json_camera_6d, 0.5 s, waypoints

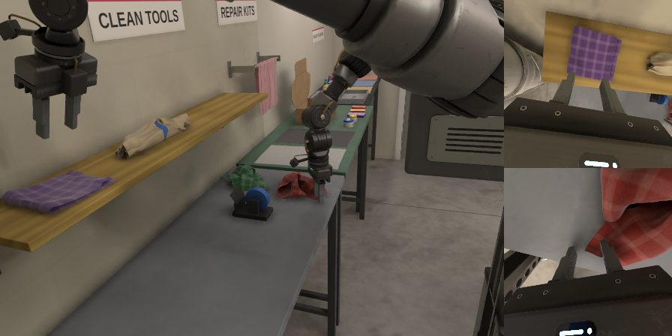R 239 100 1332, 8 93 36, -14 -35 93, 42. L -328 -72 629, -30 79 54, 45 -38 81, 44. Base. Camera 637, -8 -92 -38
{"right": {"position": [0.239, 0.100, 1.332], "rotation": [-0.986, 0.125, -0.107, -0.144, -0.348, 0.926], "gripper": 0.042}, "left": {"position": [-0.328, -0.072, 0.629], "rotation": [-0.840, -0.485, 0.245, 0.453, -0.377, 0.808], "gripper": 0.044}, "base": [0.000, 0.000, 0.000]}

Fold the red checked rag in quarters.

{"right": {"position": [0.239, 0.102, 1.336], "rotation": [-0.988, 0.122, -0.098, -0.135, -0.349, 0.927], "gripper": 0.035}, "left": {"position": [-0.328, -0.072, 0.629], "rotation": [-0.840, -0.485, 0.245, 0.453, -0.377, 0.808], "gripper": 0.044}, "base": [0.000, 0.000, 0.000]}
